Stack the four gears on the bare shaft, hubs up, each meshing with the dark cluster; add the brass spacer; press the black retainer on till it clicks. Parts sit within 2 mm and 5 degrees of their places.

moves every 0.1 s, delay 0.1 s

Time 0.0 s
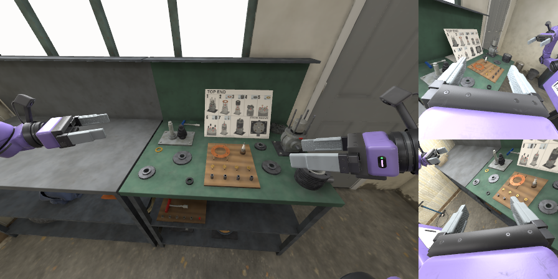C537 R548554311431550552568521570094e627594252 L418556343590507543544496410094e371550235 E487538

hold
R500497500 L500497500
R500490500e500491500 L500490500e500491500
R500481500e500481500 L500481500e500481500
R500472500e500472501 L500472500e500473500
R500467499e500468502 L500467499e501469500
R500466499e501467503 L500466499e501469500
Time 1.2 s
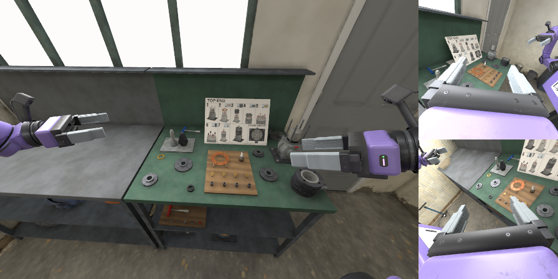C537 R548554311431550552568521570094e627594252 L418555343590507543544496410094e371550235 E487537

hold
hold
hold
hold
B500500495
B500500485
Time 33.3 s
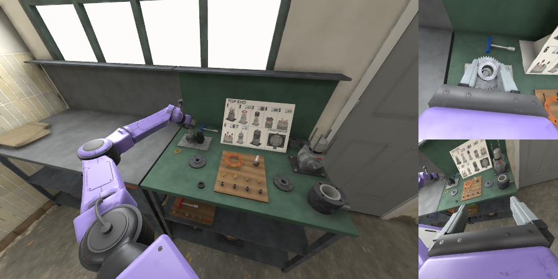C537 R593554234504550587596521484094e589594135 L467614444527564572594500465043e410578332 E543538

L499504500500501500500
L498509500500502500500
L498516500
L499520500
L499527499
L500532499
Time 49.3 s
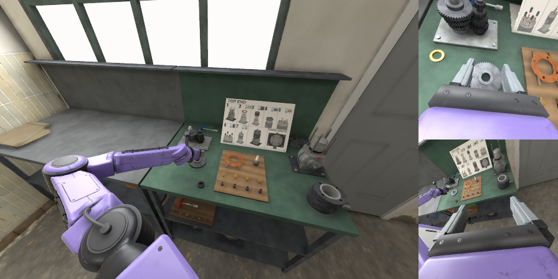C537 R593554234504550587596521484094e590593136 L480634397523562575595500470061e396581317 E543538

hold
L500502500
hold
hold
hold
hold
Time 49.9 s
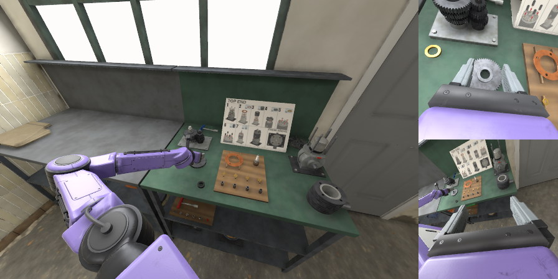C537 R593554234504550587596521484094e590593136 L481637397523562575595500470061e396581317 E543538

hold
L500501501
hold
hold
L500500500
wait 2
L500506500
L500512501
L500519501
L500520501
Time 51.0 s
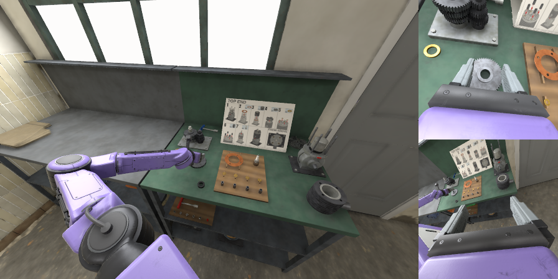C537 R593554234504550587596521484094e590593136 L481639397523562575595500470061e397581318 E543538

L500519500
L500515499
L500510499
L500506500
hold
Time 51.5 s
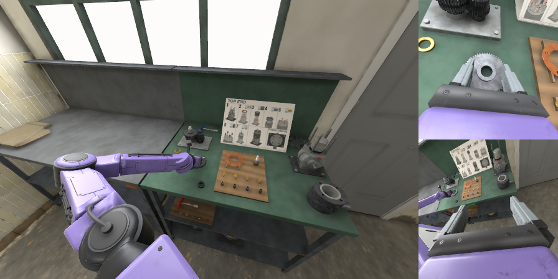C537 R593554234504550587596521484094e590593136 L481646397523562575595500470061e398582320 E543538

hold
hold
L500501500500500500466
hold
hold
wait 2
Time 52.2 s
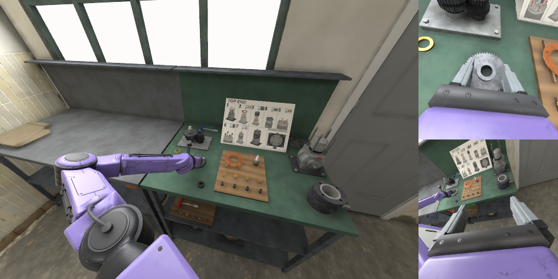C537 R593554234504550587596521484094e590593136 L481646397523562575595500470059e398582320 E543538

hold
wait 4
L500492500
L500481502
L497467512
L494455524
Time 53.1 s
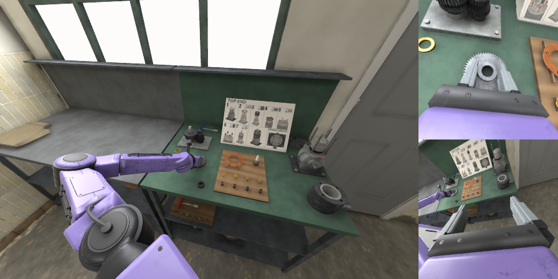C538 R593554234504550587596521484094e590593135 L481644397523563574595500470044e398582319 E543538

L489449536501499500500
L486449544
L485450550
L485451552
L485451553501499499500
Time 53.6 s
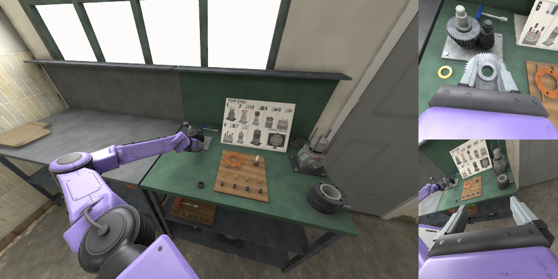C537 R593553234504550587596521484094e590593135 L476626412522563574596500471044e398581319 E543538

L484452553
L484455553
L484461553501499500500
L485476549
L487492542501498500500
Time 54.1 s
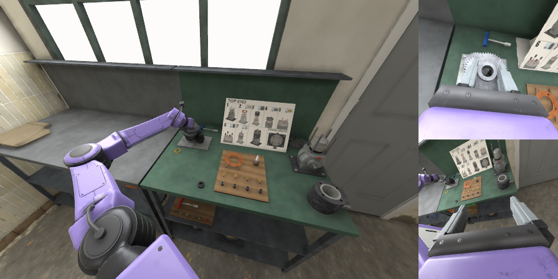C537 R593554234504550587596521483094e590593135 L470610434522563574596500472044e404579326 E543538

L490505529
L494511517
L497510506
L499506501
hold
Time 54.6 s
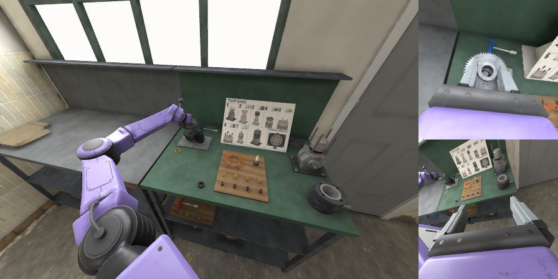C538 R593553234504550587596521483094e590593135 L467612444521563575596500473044e410577331 E543538

hold
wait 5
L500497498
L500496497
hold
hold
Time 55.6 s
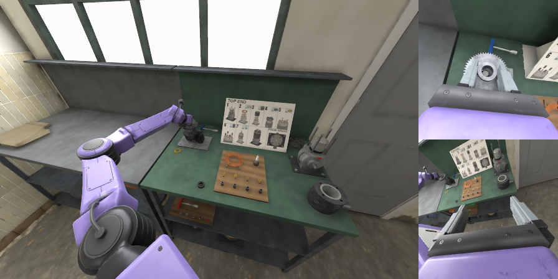C538 R593554234504550587596521484094e590593135 L467613444521563575596500473044e410577331 E543538

hold
hold
L499502500501501500500
L498507500
L498513500
L499515499
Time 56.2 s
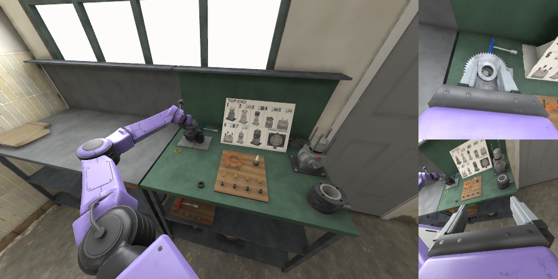C537 R593554234504550587596521484094e590593135 L467613444521562575596500473044e410577331 E543538

L499516499
L500516499
L500515499
L500513498
L500508498
